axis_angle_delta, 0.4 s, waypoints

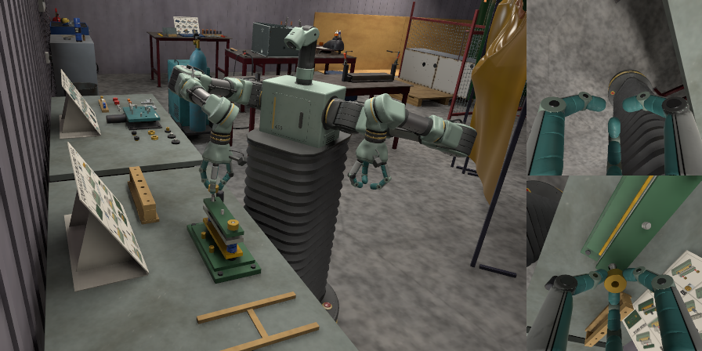R 518 -3 178, 9 -5 -99, 90 -43 10, 25, tips 0 -19 146, 19 11 146, -17 10 146. L 286 398 231, 0 -1 -100, 87 -49 0, 27, tips 0 21 132, 19 -11 133, -19 -11 133. Base. Camera 1403 768 753, -76 -50 -41, -58 81 7

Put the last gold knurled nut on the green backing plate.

right position: 0.0 0.4 -0.6; rotation: 0.31 0.66 0.68 0.4; gripper: 1.0; thumb: 0.0 1.9 -0.9; index: -2.2 -1.5 -1.3; middle: 2.1 -1.4 -1.3
left position: 0.0 -0.1 0.1; gripper: 2.7; thumb: 0.0 0.0 0.0; index: 0.0 0.0 0.0; middle: 0.0 0.0 0.0
base: 0.0 0.0 0.0
